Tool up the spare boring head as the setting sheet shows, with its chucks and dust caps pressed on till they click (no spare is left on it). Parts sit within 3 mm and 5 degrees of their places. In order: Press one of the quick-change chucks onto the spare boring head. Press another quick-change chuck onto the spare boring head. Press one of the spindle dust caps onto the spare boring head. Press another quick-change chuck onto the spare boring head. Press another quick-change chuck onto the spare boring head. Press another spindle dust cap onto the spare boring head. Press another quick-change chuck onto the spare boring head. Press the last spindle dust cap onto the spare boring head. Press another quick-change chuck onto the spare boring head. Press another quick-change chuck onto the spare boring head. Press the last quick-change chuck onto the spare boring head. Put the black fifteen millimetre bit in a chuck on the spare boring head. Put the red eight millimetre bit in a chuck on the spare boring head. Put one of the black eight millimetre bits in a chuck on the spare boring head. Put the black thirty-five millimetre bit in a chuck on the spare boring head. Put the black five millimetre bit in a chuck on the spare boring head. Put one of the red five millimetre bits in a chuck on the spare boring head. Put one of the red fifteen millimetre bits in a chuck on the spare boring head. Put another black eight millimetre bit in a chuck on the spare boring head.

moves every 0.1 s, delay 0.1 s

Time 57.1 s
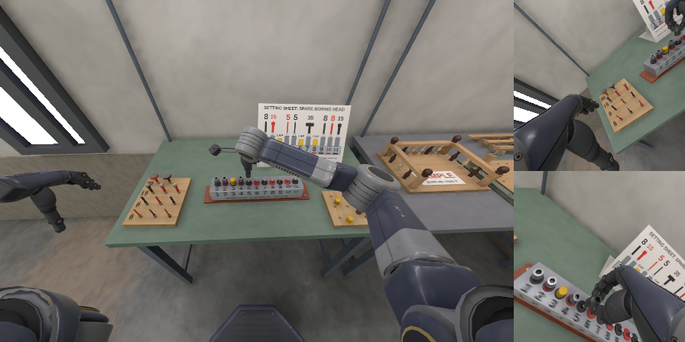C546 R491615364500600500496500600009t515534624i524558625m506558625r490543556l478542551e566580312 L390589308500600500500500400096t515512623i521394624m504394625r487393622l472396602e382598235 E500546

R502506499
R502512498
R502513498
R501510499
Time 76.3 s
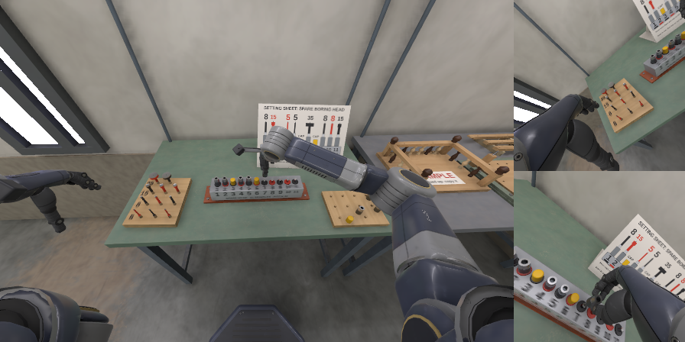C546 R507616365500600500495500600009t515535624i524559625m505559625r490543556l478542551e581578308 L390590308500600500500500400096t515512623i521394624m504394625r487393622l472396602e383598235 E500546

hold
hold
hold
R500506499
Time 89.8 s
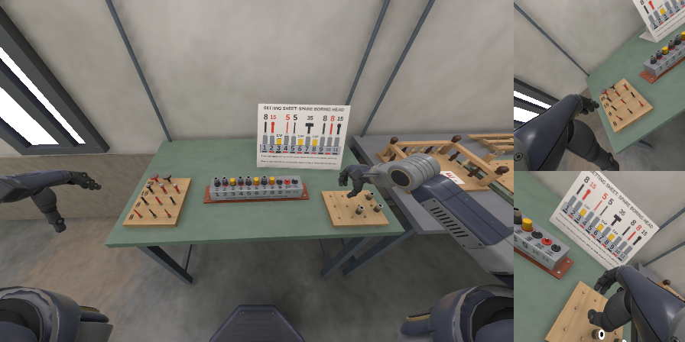C546 R582619343498600500495499600036t515521624i524572625m507572625r490541566l479539560e622585249 L390590309500600500500500400096t515512623i521394624m504394625r487393622l472396602e382598235 E500546

R537514487
R525522491e496508482
R513521495
R504516498
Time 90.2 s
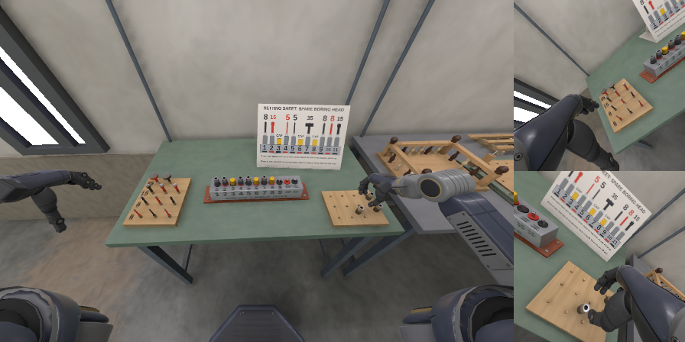C546 R598625338500600500495500600036t515521624i524572625m507572625r490541566l479539560e621588237 L390590309500600500500500400096t515512623i521394624m504394625r487393622l472396602e382598236 E500546

R501509499
hold
hold
hold
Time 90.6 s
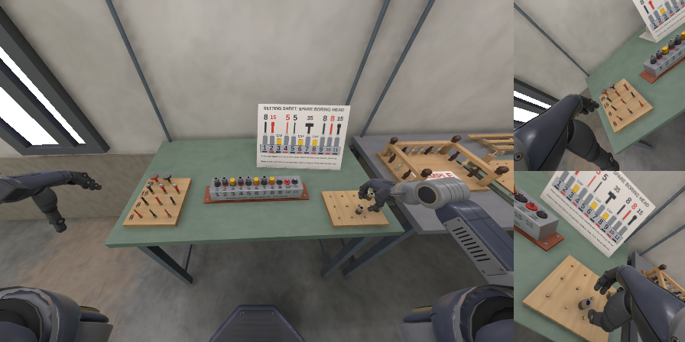C546 R599630337500600500495500600036t515521624i524572625m507572625r490541566l479539560e620591236 L390590309500600500500500400096t515512623i521394624m504394625r487393622l472396602e382598235 E500546

hold
hold
R498499499
hold
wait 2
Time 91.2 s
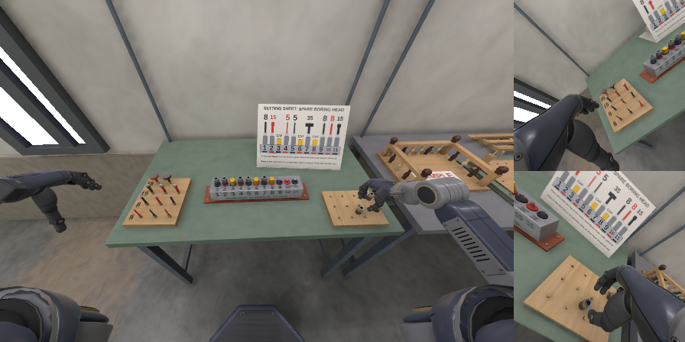C546 R599630337500600500495500600036t515521624i524572625m507572625r490541566l479539560e620591236 L390590309500600500500500400096t515512623i521394624m504394625r487393622l472396602e382598235 E500546

R500511499t500505500i500496500m500496500
R500521500
R500520500i500496500m500496500
R500516499t500504500i500496500m500496500
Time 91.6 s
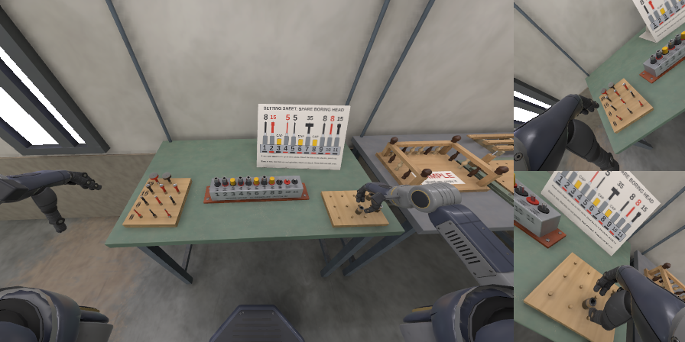C546 R599636337500600500495500600028t515525624i524568625m507569625r490541566l479539560e619593236 L390590309500600500500500400096t515512623i521394624m504394625r487393622l472396602e382598236 E500546

R500511499i500496500m500496500
R500505499t500504500i500496500m500496500
Rt500504500i500496500m500496500e502497501
R500500499t500504500i500496500m500496500
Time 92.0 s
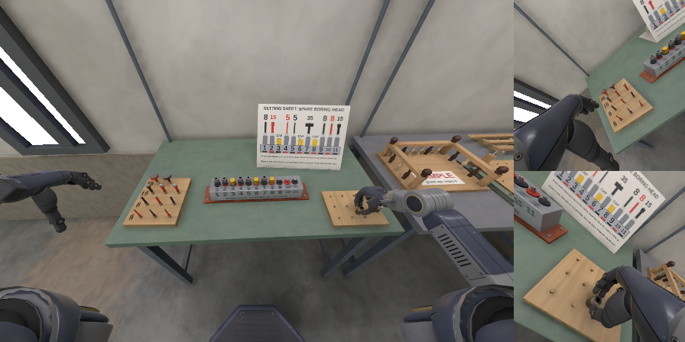C546 R599640337500600500495500600019t515529624i524563625m507564625r490541566l479539560e617596235 L390590309500600500500500400096t515512623i521394624m504394625r487393622l472396602e382598235 E500546

Rt500504500i500496500m500496500
Rt500504500i500496500m500496500
Rt500499500i500495500m500495500
Ri500495500m500501500
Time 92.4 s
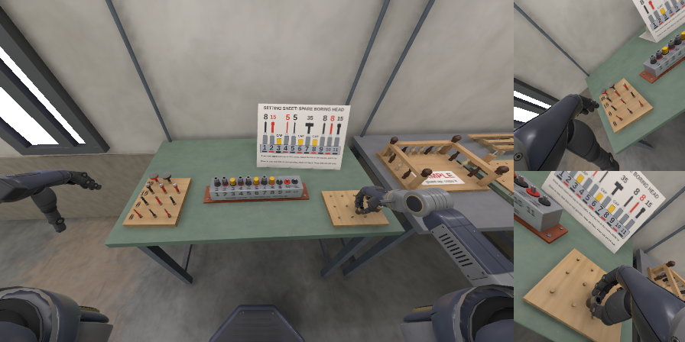C546 R599640337500600500495500600012t515532625i524559625m507560625r490541566l479539560e618595235 L390589309500600500500500400096t515512623i521394624m504394625r487393622l472396602e382598236 E500546

Rt500504499i499499499m500499499
Rt501512497i499499499m500497498r500500499l500500499
Rt501514496i499498498m499495498r500500497l501500497
Rt501509498
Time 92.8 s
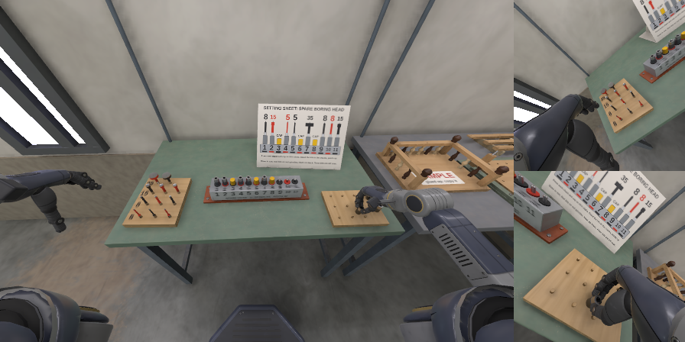C546 R599640337500600500495500600010t516534624i524558625m507560625r490541565l478539559e618595235 L390589309500600500500500400096t515512623i521394624m504394625r487393622l472396602e382598236 E500546

R500498499t500509497i499495498r500500497l501501497
R500492499r500500497l501501497
R500484499
R500474499m500495498r500500497l500500498
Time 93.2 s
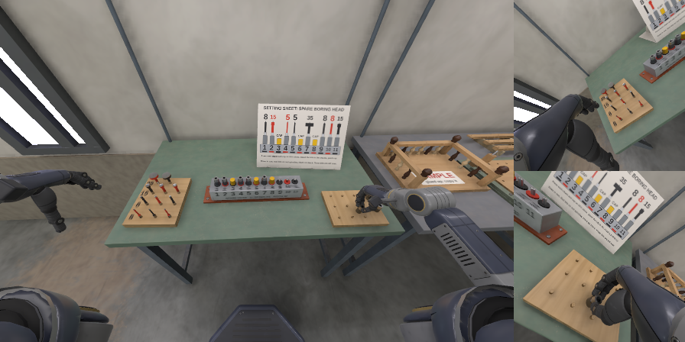C546 R599637337500600500495500600009t515534624i524558625m506560625r490541561l479540555e618594235 L390589309500600500500500400096t515512623i521394624m504394625r487393622l472396602e382598236 E500546

R499464500
R492458502r500501497l500500498
R484457505t501510498i499494499m500494498l500501498e510476518
R472467510t501512496i499494498r500501498e507478528
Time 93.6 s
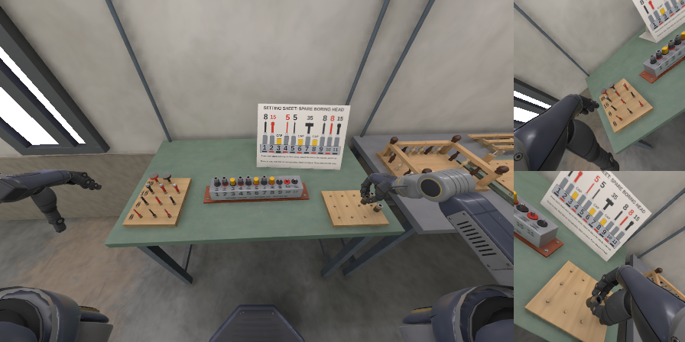C546 R596621338500600500495500600009t515534624i524558625m506559625r490541558l479540553e621588238 L390589309500600500500500400096t515512623i521394624m504394625r487393622l472396602e382598236 E500546

R460480514t501513496i499493498m500493497r500501498l500501499e503486534
R454490516l500501499e499492538
R453497516r499501499e494495542
R453500516e491496543
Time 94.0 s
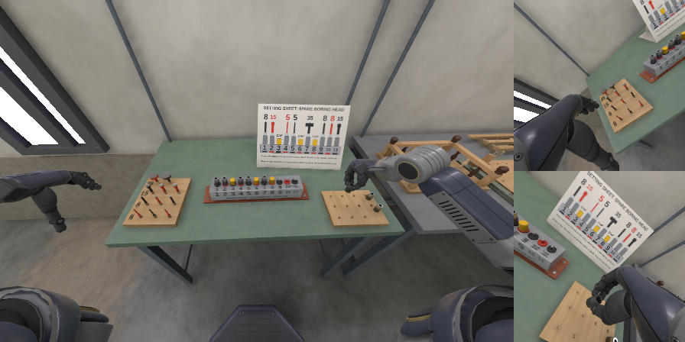C546 R579614345500600500495500600009t515535624i524558625m506559625r490542556l478542551e623581252 L390590309500600500500500400096t515512623i521394624m504394625r487393622l472396602e382598235 E500546

R453499516500500500500t500509498i499496499m500495498r500501500
R453499516
R453499516
R453500516i499495498e477494543
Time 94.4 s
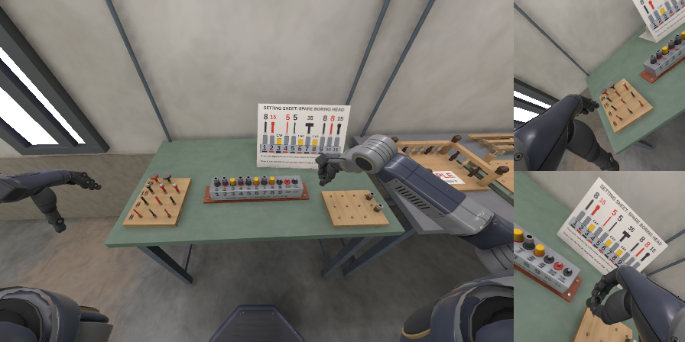C546 R558614353500600500495500600009t515534625i524558626m506559625r490543556l478542551e617580272 L390589308500600500500500400096t515512623i521394624m504394625r487393622l472396602e382598235 E500546

R453500516t501511497e474491542
R454499516t501512496i498494498m500494497
R455500515t501511496i498495498
R460501513t500509497i499496498m500495498
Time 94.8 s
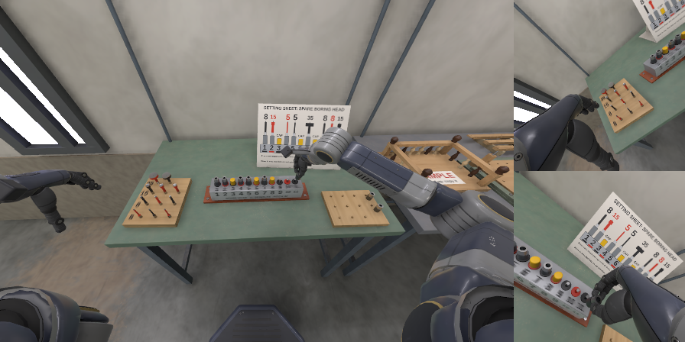C546 R537614361500600500495500600009t515534624i524558625m506559625r490543556l478542551e606577290 L390589308500600500500500400096t515512623i521394624m504394625r487393622l472396602e382598235 E500546

R468502511
R479503507e481497515
R488504503
hold
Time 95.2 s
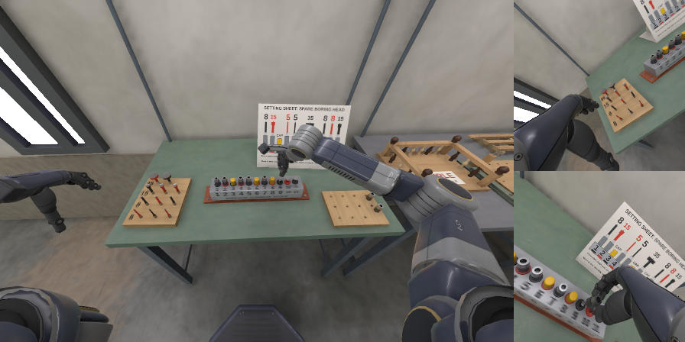C546 R524615365500600500495500600009t515534624i524558625m506559625r490543556l478542551e595577300 L390590308500600500500500400096t515512623i521394624m504394625r487393622l472396602e383598235 E500546

hold
hold
hold
R500500499
hold
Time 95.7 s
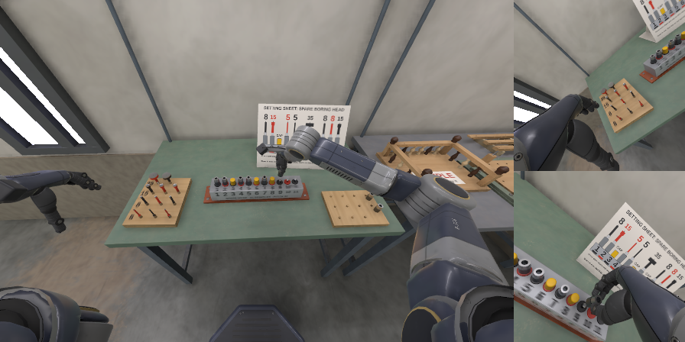C546 R523616365500600500495500600009t515534624i524558625m506559625r490543556l478542551e594577301 L390590308500600500500500400096t515512623i521394624m504394625r487393622l472396602e382598235 E500546

R501503499
R502509498
R502513498
R501512499500500500500
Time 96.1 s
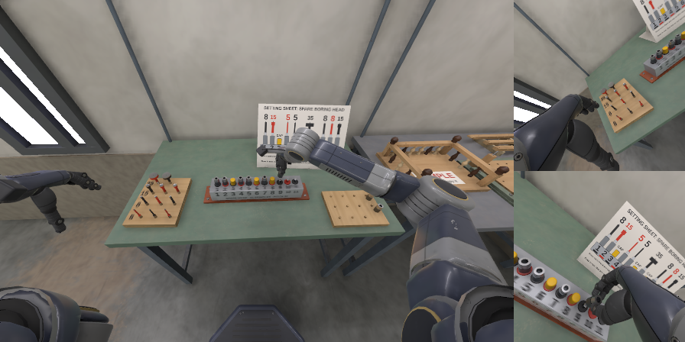C546 R523618365500600500495500600009t515534624i524558625m506559625r490543556l478542551e594578301 L390590308500600500500500400096t515512623i521394624m504394625r487393622l472396602e382598235 E500546

R501509499
R501508498
R501508499
R501509499
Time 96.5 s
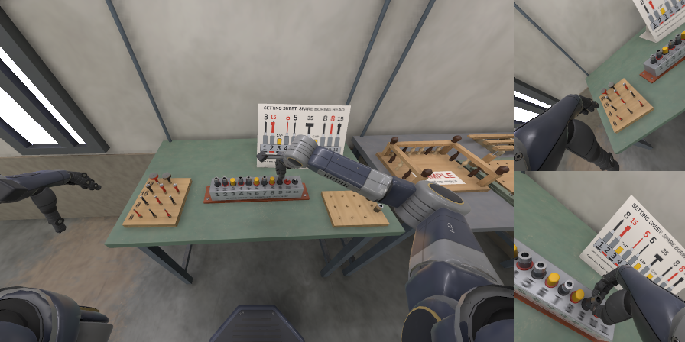C546 R523623365500600500495500600009t515534624i524558625m506559625r490543556l478542551e594581300 L390590308500600500500500400096t515512623i521394624m504394625r487393622l472396602e382598235 E500546

R501510499e500503499
R501511499e499502500
R501511498t502511497i499496499
R501510498t502512496i499496499
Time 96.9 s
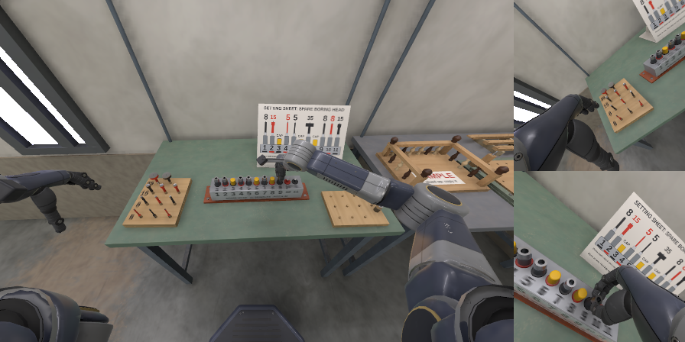C546 R523626366500600501495499600009t515533624i524557624m506559624r490543556l478542551e594582300 L390590308500600500500500400096t515512623i521394624m504394625r487393622l472396602e382598236 E500546

Rt502514496i499496499m500495499
Rt502515495i499495499
Rt501515495
R501507498t501508498i499498499m500497500
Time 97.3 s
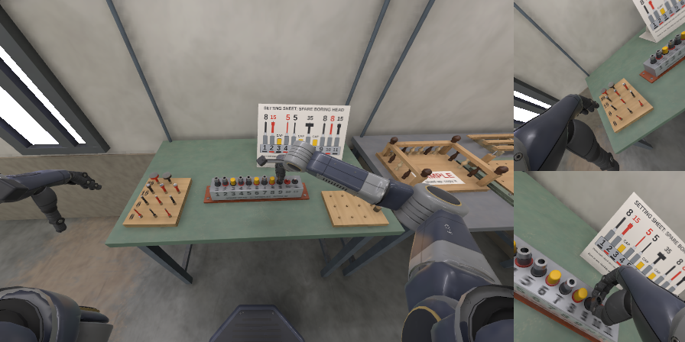C546 R523626366500600502495498600009t515533624i524556625m506558623r490543556l478542551e594582300 L390590309500600500500500400096t515512623i521394624m504394625r487393622l472396602e382598236 E500546

R500502499t500500501i500500499m500499500
R500497499t500498500i500502500m500501500
R501491499t500498500i500503500m500503500
R507483497t500497499i500504500m500505500
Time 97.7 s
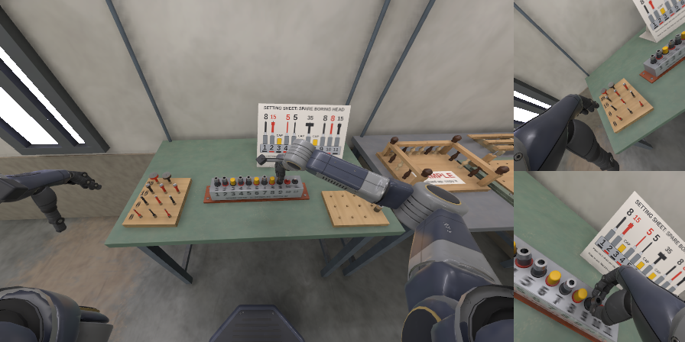C546 R523625365500600500495500600013t515530625i524558625m506559624r490543556l478542551e593582300 L390590309500600500500500400096t515512623i521394624m504394625r487393622l472396602e382598235 E500546

R515476494t500493499i500509500m500509500r500499502l500499501
R527479491t500491500i500511501m500510502r500498504l501497503e519490488
R539489489t500494500i500510501m500508501r500499503l501498505e528496477
R547497488m500504501r500499506l500499503e531501469
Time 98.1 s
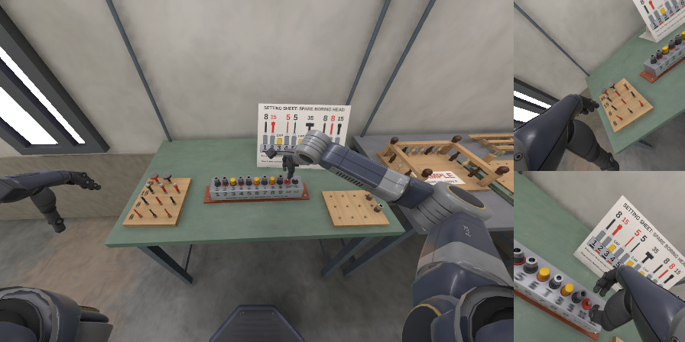C546 R532617363500600500495500600031t515523624i524568625m506569625r490541559l479540553e599578297 L390590308500600500500500400096t515512623i521394624m504394625r487393622l472396602e383598235 E500546

R549500487m500502500l500500502e530503465
R548501486r500499505l500500502e527503464
R548502486r500500502e523505463
R548502486r500500502l500500502e520505462
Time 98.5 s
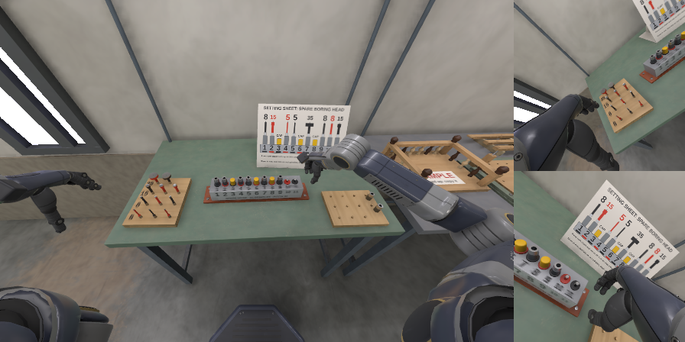C546 R553617357500600500495500600035t515522624i524572625m506572625r490540565l478539557e612579282 L390590308500600500500500400096t515512623i521394624m504394625r487393622l472396602e382598235 E500546

R547501486e517503462
R547501487l500500502e514502463
R548501487e512502463
R548501486e509502464
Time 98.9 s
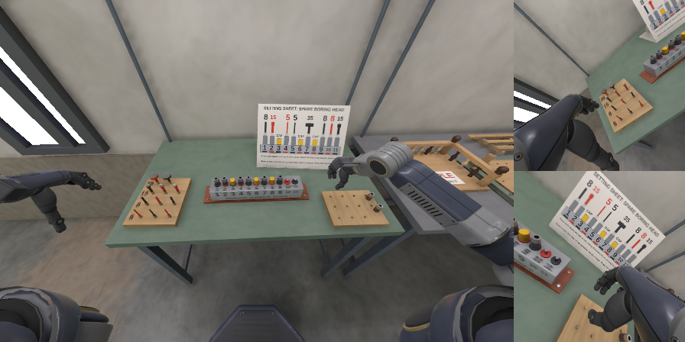C546 R574618352500600500495500600035t515521624i524572625m506572625r490540566l478539559e620581264 L390590308500600500500500400096t515512623i521394624m504394625r487393622l472396602e382598235 E500546

R548501486l501500501e506502467
R548501486e504502470
R548501487e503501472
R547502487e501501476
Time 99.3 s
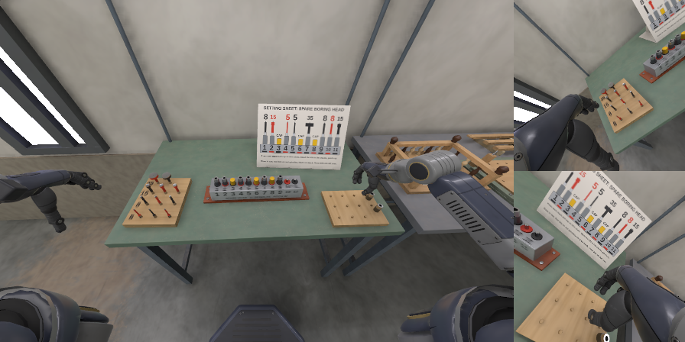C546 R596619346500600500495500600035t515521624i524572625m506572625r490540566l479539560e623582249 L390589309500600500500500400096t515512623i521394624m504394625r487393622l472396602e382598235 E500546

R547504487e500502478
R541510488e498506484
R530518491e496511488
R518522494e496510492
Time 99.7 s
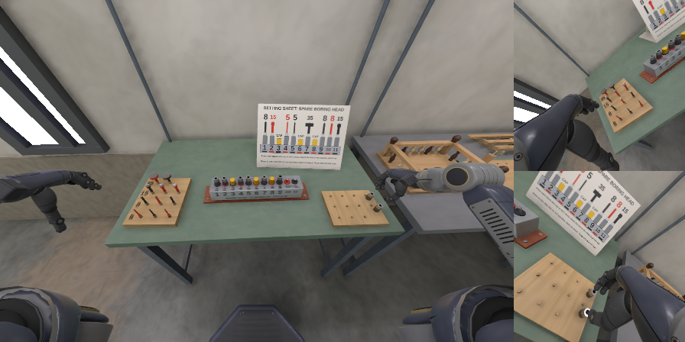C546 R615623341500600500495500600035t515521624i524572625m506572625r490540566l479539560e623584239 L390590309500600500500500400096t515512623i521394624m504394625r487393622l472396602e382598236 E500546

R508519497
R502512498
R500505499
hold
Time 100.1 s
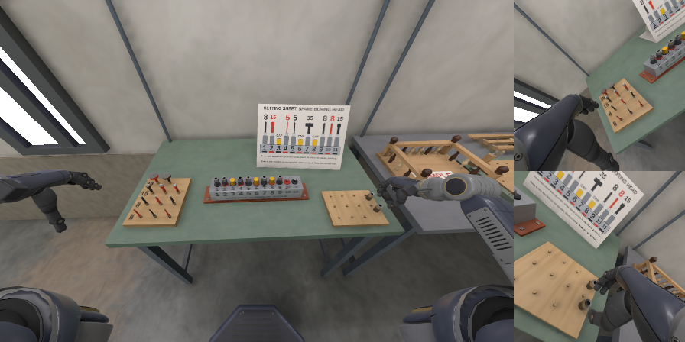C546 R618630340500600500495500600035t515521624i524572625m506572625r490540566l479539560e621588237 L390590309500600500500500400096t515512623i521394624m504394625r487393622l472396602e382598235 E500546

hold
R499510499t500504500i500495500m500497500
R499520499t500505500m500496500
R500520499i500495500m500496500
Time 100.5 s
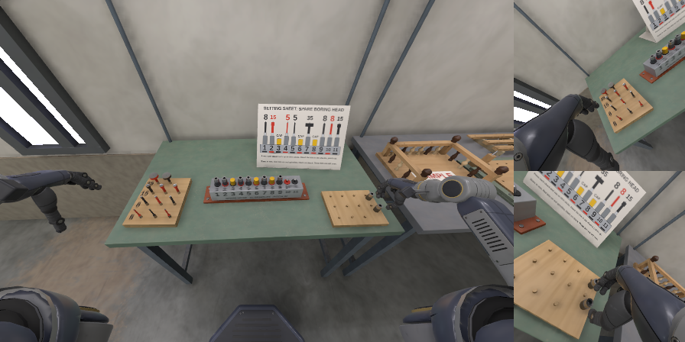C546 R618633340500600499495501600031t515523624i524569626m506571625r490540566l479539560e621589237 L390590309500600500500500400096t515512623i521394624m504394625r487393622l472396602e382598236 E500546

R501515499t500504500i500494500m500496500
R500510499t500504500i500495500m500496500
R499506499t500504500i500494500m500496500
Rt500504500i500494500m500496500
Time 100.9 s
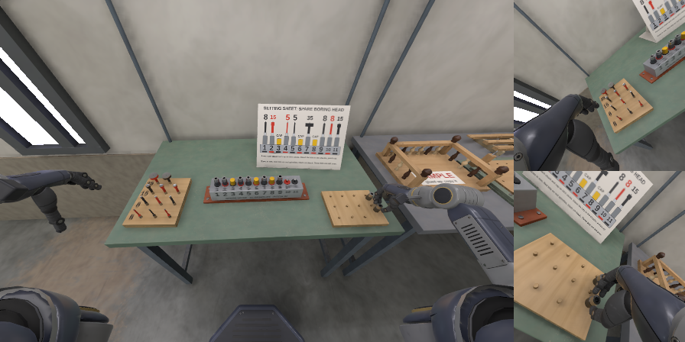C546 R618640340500600500495500600020t515529624i524563626m506565625r490540566l479539560e619593237 L390590309500600500500500400096t515512623i521394624m504394625r487393622l472396602e382598235 E500546

R500500499t500504500i500494500m500496500
Rt500504500i500494499m500496500
Rt500499500i500499499m500496500
Rm500496500
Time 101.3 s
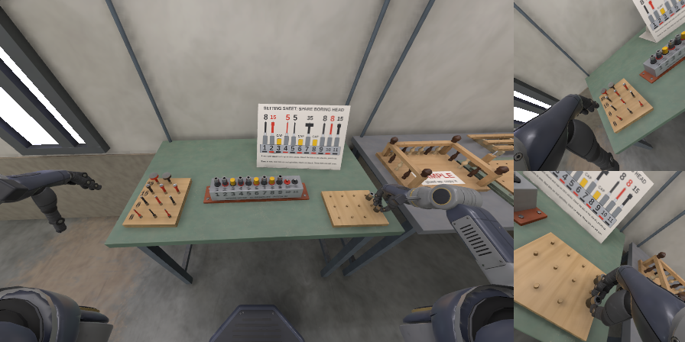C546 R618640340500600500495500600013t515531625i524558626m506560625r490540566l479539560e619593237 L390590309500600500500500400096t515512623i521394624m504394625r487393622l472396602e382598235 E500546

Rm500495501
Rt501503500i499499500m500501500
Rt501509498i499497499m500499498r500500499l500500499
Rt501514496i499494498m500496497r500500497l500500497
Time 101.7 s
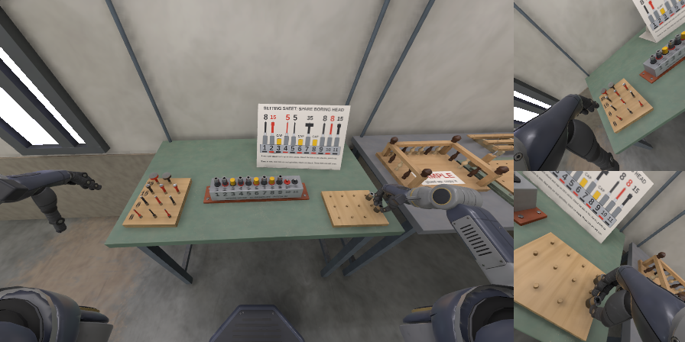C546 R618640340500600500495500600013t515530625i524558625m506559626r490540566l479539560e619593237 L390590309500600500500500400096t515512623i521394624m504394625r487393622l472396602e382598235 E500546

Rt501513496i499493498
R500498499t501509497i499494498r500500497l501500497
R500492499r500500497e503494500
R500484499l501501498e505490500
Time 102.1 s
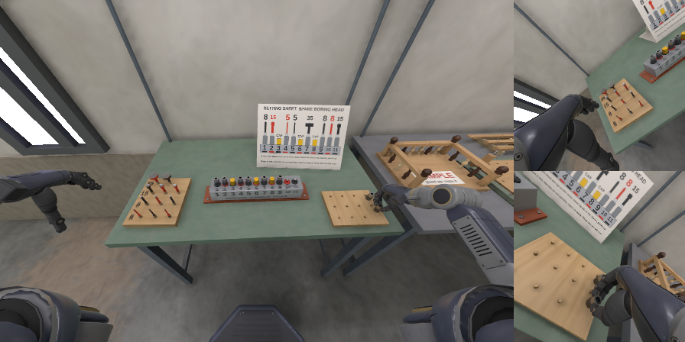C546 R618639340500600500495500600011t515532624i524558625m507558625r491540563l479539556e619593236 L390590309500600500500500400096t515512623i521394624m504394625r487393622l472396602e382598235 E500546

R499474499r500500497l500500498e506487501
R498464500e507483502
R493458502r499500497l500500498e508480505
R485457504e508479509
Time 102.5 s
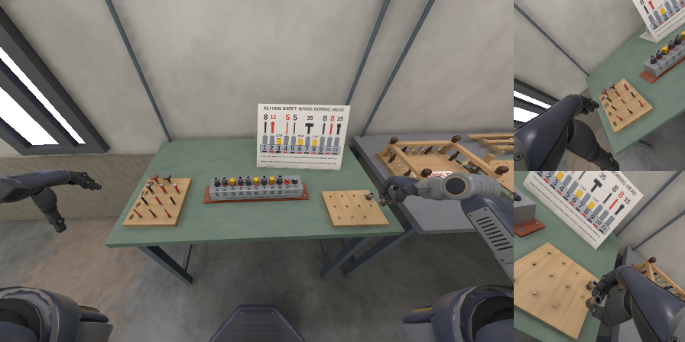C546 R617627340500600500495500600011t515532624i524558625m507558625r491540560l479539554e621587237 L390590309500600500500500400096t515512623i521394624m504394625r487393622l472396602e382598236 E500546

R472467507t501512497m499495498r500501498l500501498e506482514
R460479511t501513497i498493498e504487519
R454490512t501514496m499494497r500501499l500501499e501493524
R453496513r499501499l500501499e499496527
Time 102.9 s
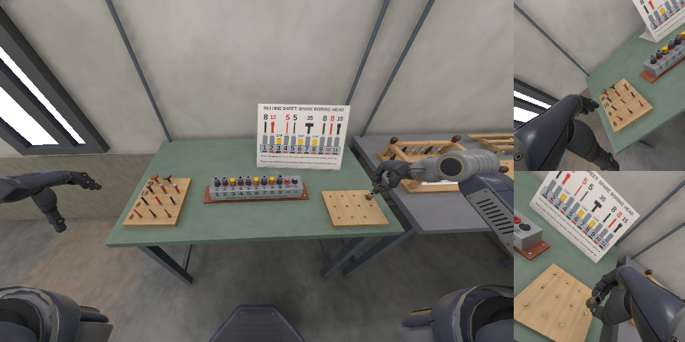C546 R603614344500600500495500600010t515533624i524558625m506558625r490541557l479540552e624579243 L390590309500600500500500400096t515512623i521394624m504394625r487393622l472396602e382598236 E500546

R453499513t501513496i499492497e498496529
R452500513r500501499e496497532
R452499513t501511497i499493497m500496498r500502499l500501500e493498535
R452499513t500508498i499495498m500497499e491498536
